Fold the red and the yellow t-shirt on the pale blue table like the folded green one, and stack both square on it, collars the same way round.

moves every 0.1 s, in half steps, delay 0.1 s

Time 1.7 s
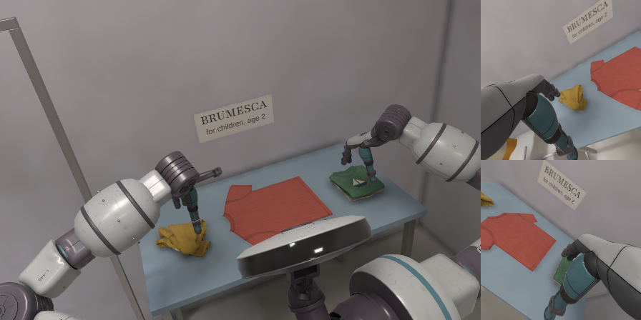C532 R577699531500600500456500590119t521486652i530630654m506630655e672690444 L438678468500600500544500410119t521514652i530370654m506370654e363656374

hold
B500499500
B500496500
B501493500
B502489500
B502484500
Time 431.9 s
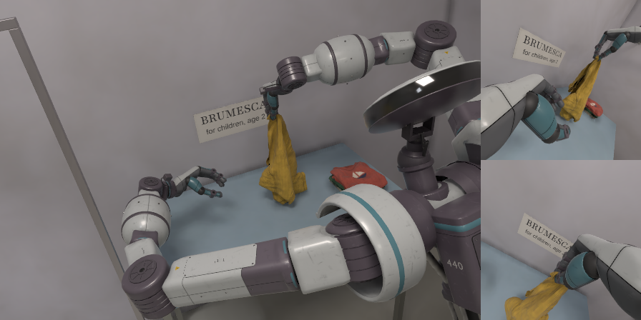C532 R507657574495598516469483593000t523551654i531566656m506560654e635603552 L452702535587550494485514402045t521475653i530409654m505409655e424677403

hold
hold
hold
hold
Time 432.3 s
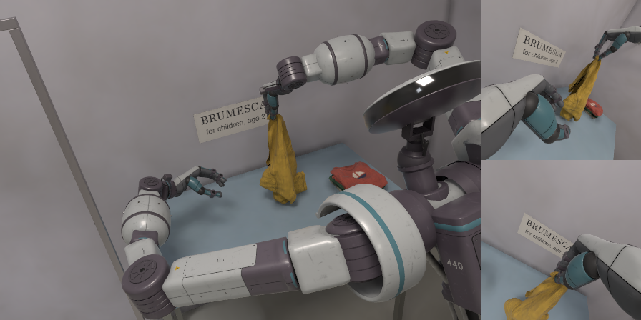C532 R507657574495598516469483593000t523551654i531566656m506560654e635603552 L452702535587550494485514402045t521475653i530409654m505409655e424677403

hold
L503500505500496500500
L509498513497492499500
L517498522496484498500
L521496529496478498500
L526498536496472498500
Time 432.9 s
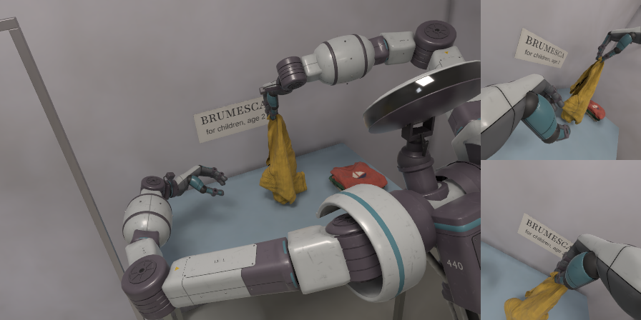C532 R507657574495598516469483593000t523551654i531566656m506560654e635603552 L455702538587549500493512401045t521475653i530409654m505409655e424677401

L529496541495468496500
L533498543495466496500
L535498544495466496500
L537500543495468496500
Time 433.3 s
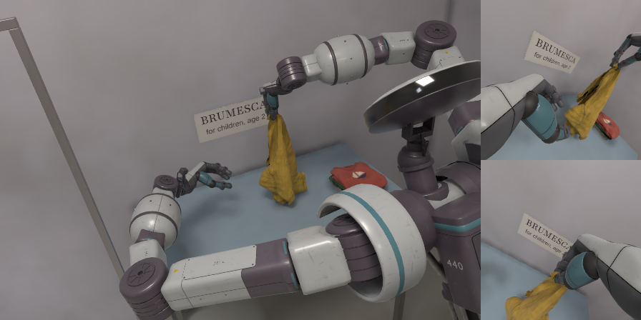C532 R507657574495598516469483593000t523551654i531566656m506560654e635603552 L461701547587547516514508401045t521475653i530409654m505409655e424675399

L537500543495470496500
L536500541496472498500
L537500543498474497500e496468519
L537502543498476497500e495458525
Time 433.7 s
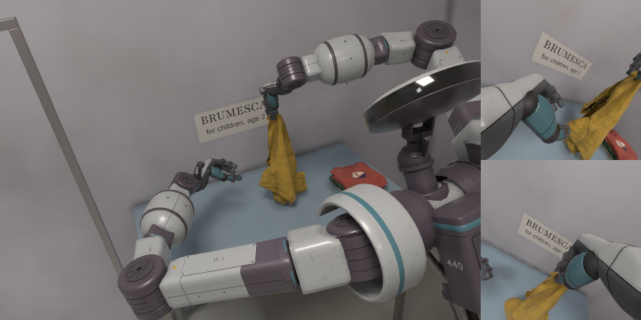C532 R507657574495598516469483593000t523551654i531566656m506560654e635603552 L468701557583545532534504406045t521475653i530409654m505409655e423671401

L536502541499478498500e496450534
L527504530499484498500
L517500520500488500500
L510502512500492500500
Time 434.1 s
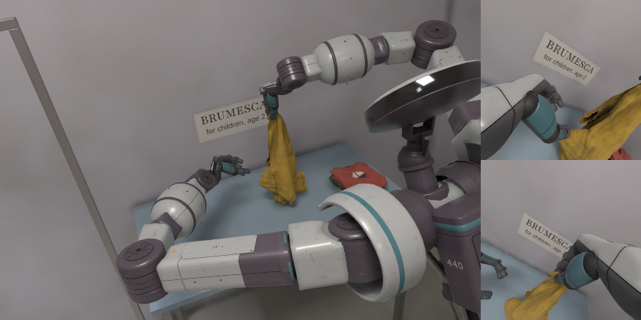C532 R508657574495598516469483593000t523551654i531566656m506560654e635602552 L474702564579544542546502411045t521475653i530409654m506409655e423663407

L516500514500494500500
L520504516499494498500
L515500516499494498500
L510500512499494498500
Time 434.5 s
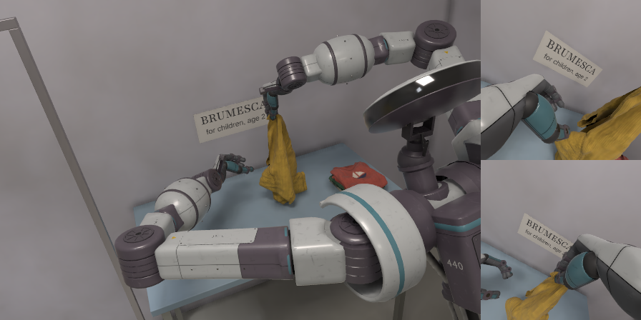C532 R507657574495598517469483593000t523551654i531566656m506560654e635602552 L477702567578543546550502414045t521475653i530409654m506409655e423653413

L514502510499494498500
L509500511498494501500e527368564
L507502510498492501500e529390560
L506502513498492501500e526422548
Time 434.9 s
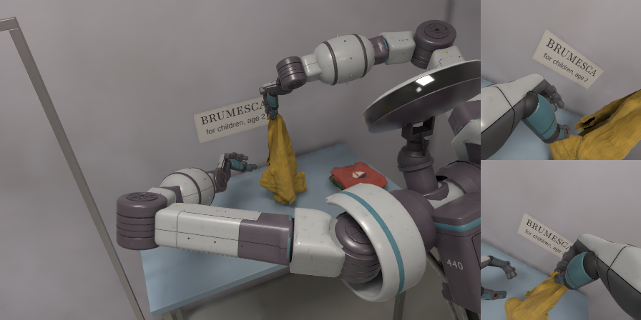C532 R507657574495598516469483593000t523551654i531566656m506560654e635602552 L479702570576542549554501416045t521475653i530409654m505409655e427630423

L509508511498492501500e522452541
L510500515498492501500e519460533
L509502511
L506502506
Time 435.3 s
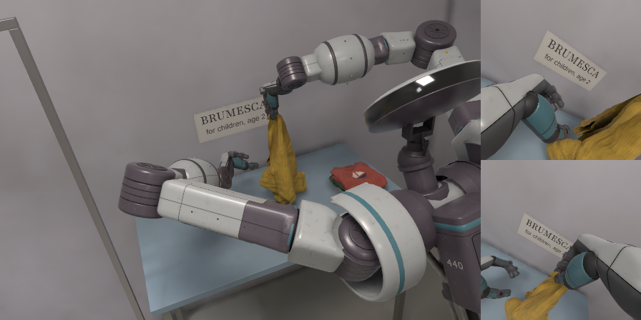C532 R507657574495599516469483593000t523551654i531566656m506560654e635603552 L481702573573543553559500419045t521475653i530409654m506409655e430623430

L503500501500498500500
hold
hold
hold
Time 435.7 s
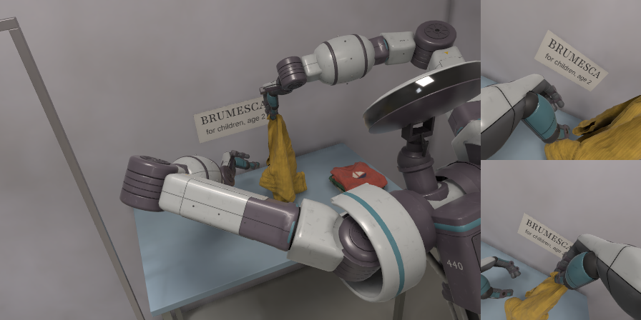C532 R507657574495598516469483593000t523551654i531566656m506560654e635603552 L481702573573543554560500420045t521475653i530409654m506409655e431622431

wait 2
L501502502
L505506504
L511512510e498514508
L520520516e499522517
L527528520e502530529
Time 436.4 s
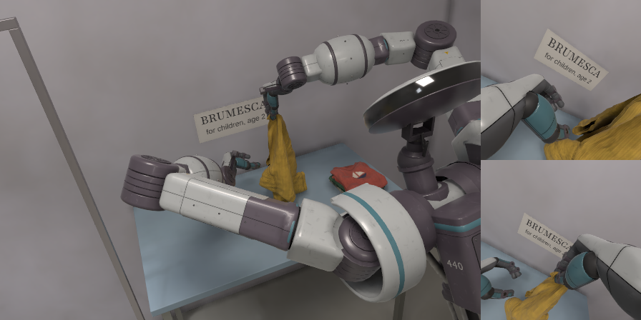C532 R508657574495598517469483593000t523551654i531566656m506560654e635603552 L483704574573543554560500420045t521475653i530409654m506409655e431624433

L536528522e508524538
R500500500 L536524519
L531516515
L523510509
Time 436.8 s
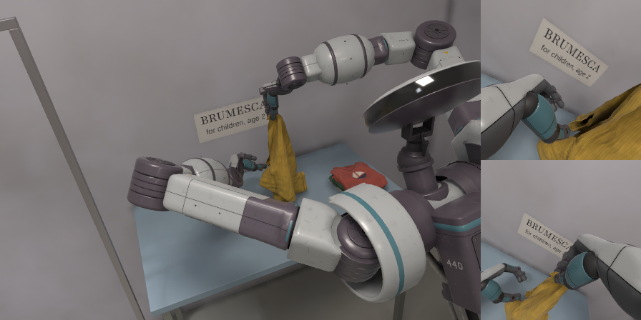C532 R507657574495599516469483593000t523551654i531566656m506560654e635603552 L490709578573543554559500420045t521475653i530409654m506409655e433627440

L512504504
hold
hold
hold
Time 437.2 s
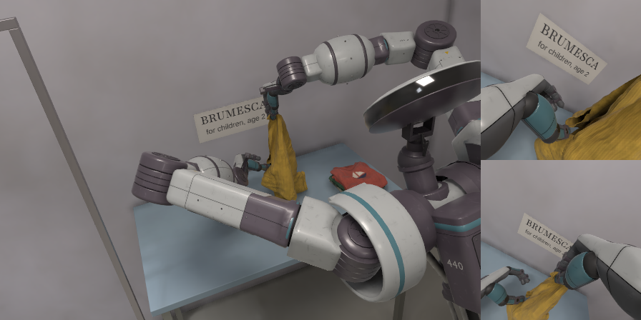C532 R507657574495598516469483593000t523551654i531566656m506560654e635603552 L492710579573543554560500420045t521475653i530409654m506409655e434626442

hold
hold
hold
hold
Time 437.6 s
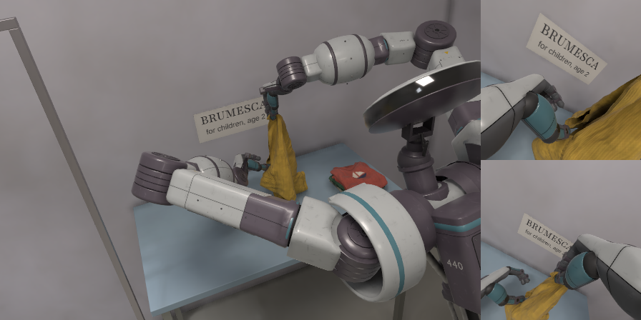C532 R507657574495598516469483593000t523551654i531566656m506560654e635603552 L492710579573543554560500420045t521475653i530409654m506409655e434626442

hold
hold
hold
hold
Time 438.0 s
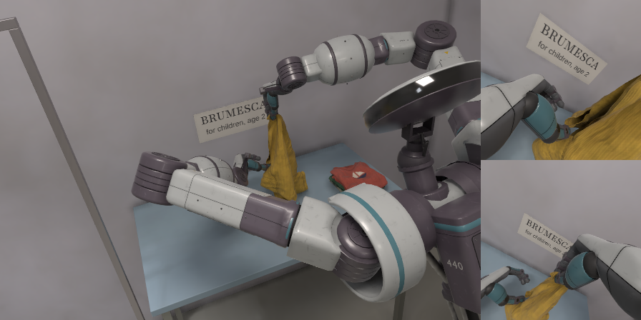C532 R507657574495598516469483593000t523551654i531566656m506560654e635603552 L492710579573543554560500420045t521475653i530409654m506409655e434626442

hold
hold
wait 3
L504502502
L508504505
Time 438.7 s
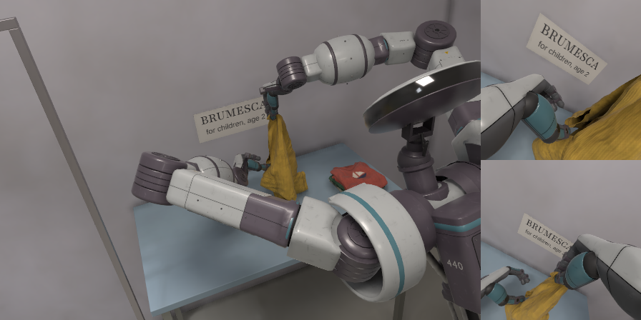C532 R507657574495598516469483593000t523551654i531566656m506560654e635603552 L492710579573543554560500420045t521475653i530409654m506409655e434626442

L515506509
L519506511
L521502515
L520500516
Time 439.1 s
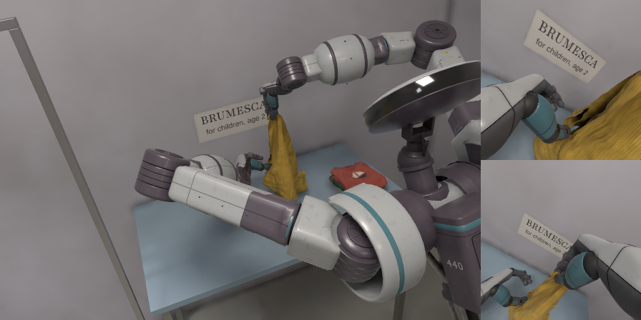C532 R507657574495598516469483593000t523551654i531566656m506560654e635603552 L496711582573543554560500420045t521475653i530409654m506409655e436626446

L514498515
L508498512
hold
hold
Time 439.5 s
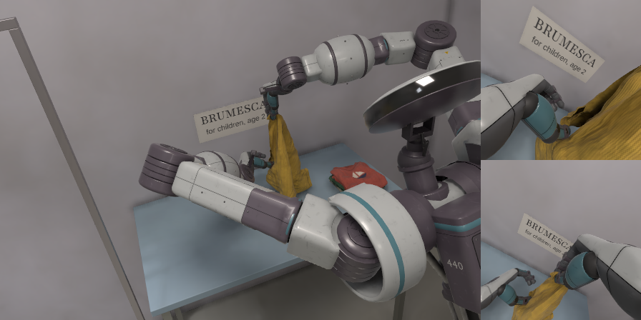C532 R507657574495598516469483593000t523551654i531566656m506560654e635603552 L498711584573543554560500420045t521475653i530409654m506409655e437625449

hold
hold
hold
hold
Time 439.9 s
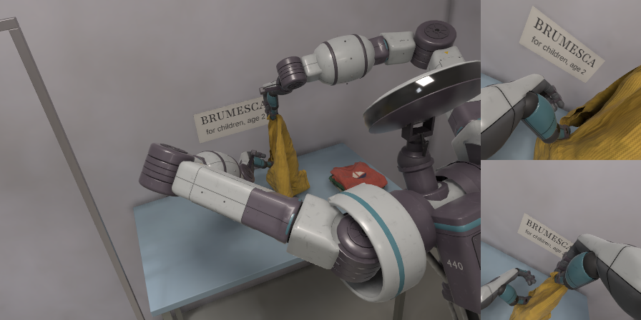C532 R507657574495598516469483593000t523551654i531566656m506560654e635603552 L498711584573543554560500420045t521475653i530409654m506409655e437625449

hold
hold
hold
hold
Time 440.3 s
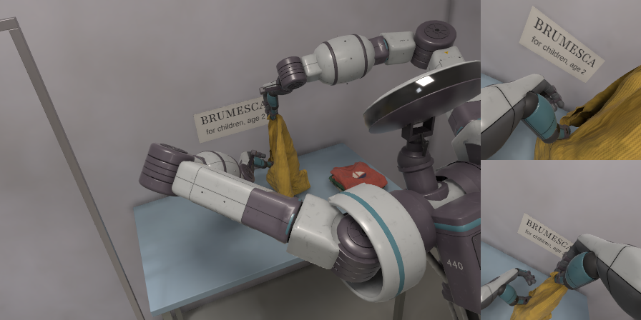C532 R507657574495598516469483593000t523551654i531566656m506560654e635603552 L498711584573543554560500420045t521475653i530409654m506409655e437625449

hold
hold
hold
L505498504
L511496510
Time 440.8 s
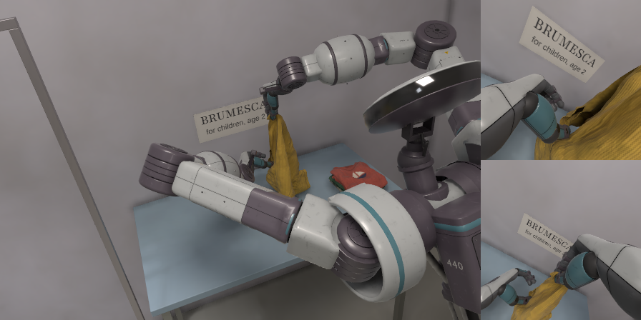C532 R507657574495598516469483593000t523551654i531566656m506560654e635603552 L498710584573543554560500420045t521475653i530409654m506409655e437625449

L515494512
L513494513
hold
L504498502
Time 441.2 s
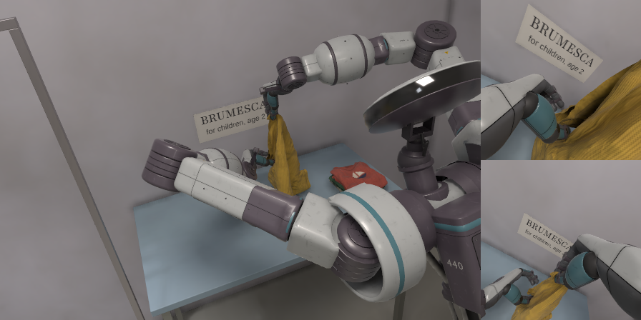C532 R508657574495598516469483593000t523551654i531566656m506560654e635603552 L500709587573543554559500420045t521475653i530409654m506409655e439624452

hold
L500498500
hold
hold
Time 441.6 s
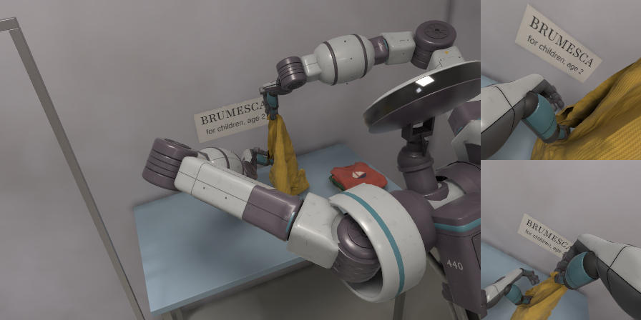C532 R507657574495598516469483593000t523551654i531566656m506560654e635603552 L500709586573543554560500420045t521475653i530409654m506409655e439623452

hold
hold
hold
hold
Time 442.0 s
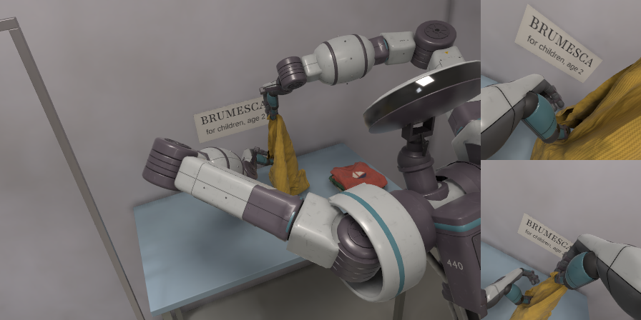C532 R507657574495598516469483593000t523551654i531566656m506560654e635603552 L500709587573543554560500420045t521475653i530409654m506409655e439623452

hold
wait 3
Lt500497500i500502500m500503500
L501500497t500495500i500504500m500505500
Lt500495500i500504500m500505500
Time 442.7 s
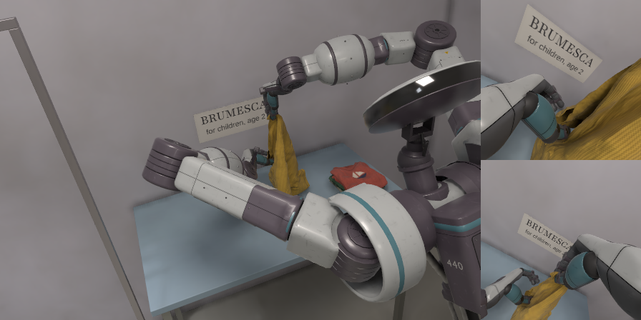C532 R507657574495598516469483593000t523551654i531566656m506560654e635603552 L500709586573543554560500420043t522473653i530410654m506410655e439623452

L501500497t500496500i500504500m500505500
L501498497t500496500i500504500m500505500
Li500504500m500505500
L501498497t500496500i500504500m500505500
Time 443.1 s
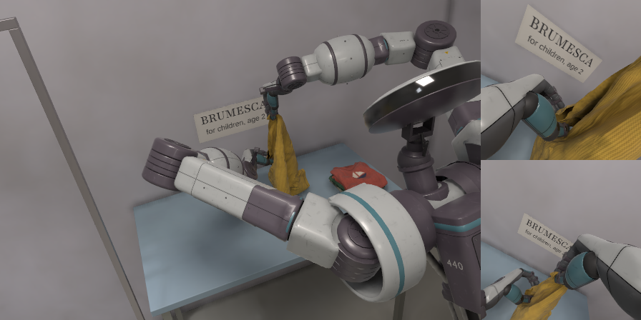C532 R507657574495598516469483593000t523551654i531566656m506560654e635603552 L501709586573543554560500420032t522468653i530415654m506417655e439623452

L501500497t500496500i500504500m500505500
L501500497t500496500i500504500m500505500
L501500497t500496500i500504500m500505500
Lt500496500i500504500m500505500
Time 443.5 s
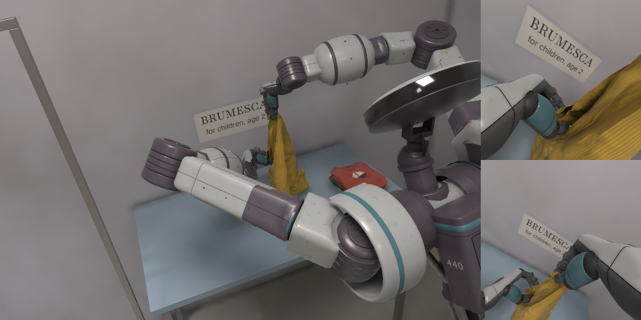C532 R507657574495598516469483593000t523551654i531566656m506560654e635603552 L501709585573543554560500420022t522464653i530420654m506423655e439623451

L499498498t499496500i500504500m500505500
L501498497t499496500i500504500m500505500
Lt500496500i500504500m500505500
L501500497t500495500i500505500m500505500
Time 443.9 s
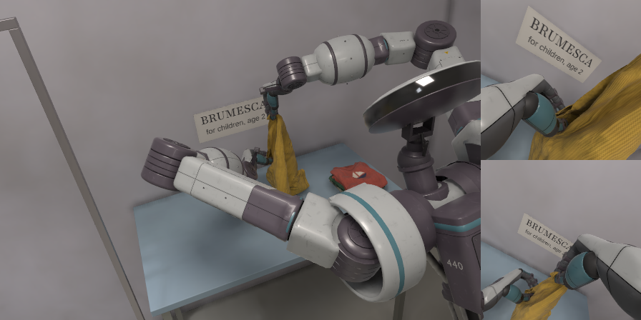C532 R507657574495598516469483593000t523551654i531566656m506560654e635603552 L501709585573543554560500420012t521459653i530425654m506429655e439623451

Lt500495500i500505500m500506500
L501500497t500495500i500505500m500506500
L501500497t500495500i500505500m500506500
Lt500495500i500505500m500505500
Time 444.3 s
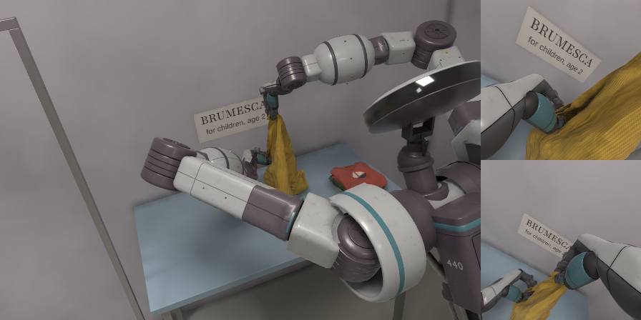C532 R507657574495598516469483593000t523551654i531566656m506560654e635603552 L501709584573543554560500420000t521454653i530431655m506436655e439622451

Lt500494500i500506500
Lt500493500i500506500
Lt500495499
Lt501482494i499511496m501507496
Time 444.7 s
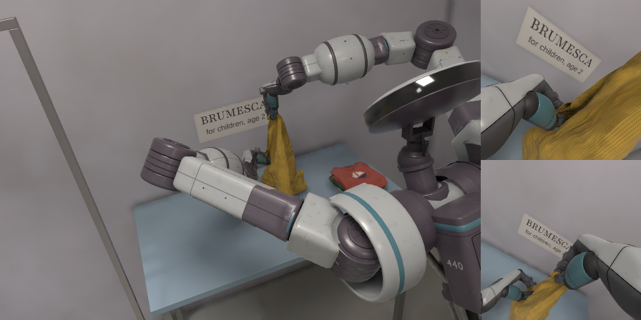C532 R507657574495598516469483593000t523551654i531566656m506560654e635603552 L501709584573543554560500420000t521453655i530434656m505437656e439622451

Lt503470488i499519492m501510494
Lt504461483i498524489m502513493
hold
hold
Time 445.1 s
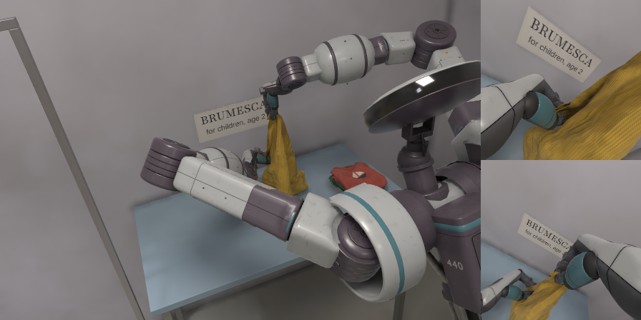C532 R507657574495598516469483593000t523551654i531566656m506560654e635603552 L501709584573543554560500420000t522451654i532435656m507438655e439622451

hold
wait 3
L499500498
R502500499500498500500 L498498497500502500500
R503498498499492498500 L493498493497502499500
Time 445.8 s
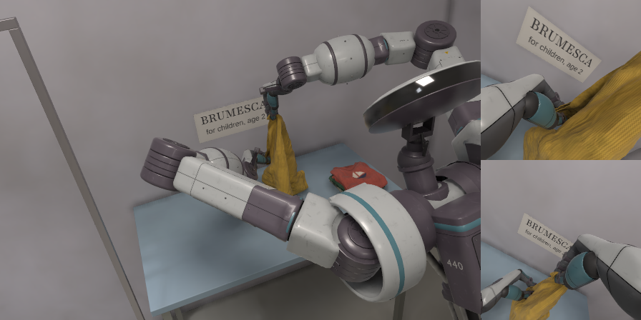C532 R507657574495598516468483593000t523551654i531566656m506560654e636603552 L501709584573543553559500419000t523451654i532435656m509438656e438623450

R506498494497486499500 L488498489496504500500
R509498492497480499500 L483494485496504500500
R513498491496476498500e538510504 L480494480493506500500
R513496491496472498500e540510503 L479492478492506498500
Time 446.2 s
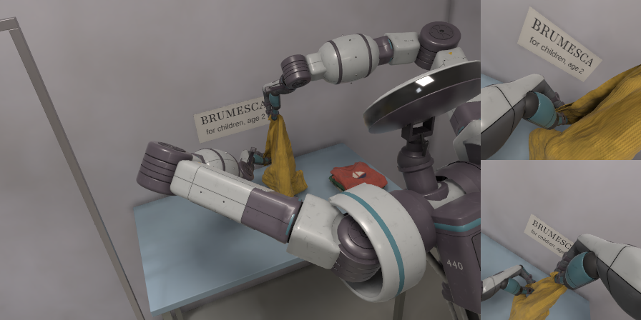C532 R509657572494599514456485589000t523551654i531566656m506560654e641605553 L498708581574545550557497418000t523451654i532435656m509438656e436623445

R512496490494470499500e540512503 L478490476493508500500
R512498490493470497500 L478490476493508500500
R513496491493470497500 L478488476494508502500
R511498491495470496500 L478488476494508502500
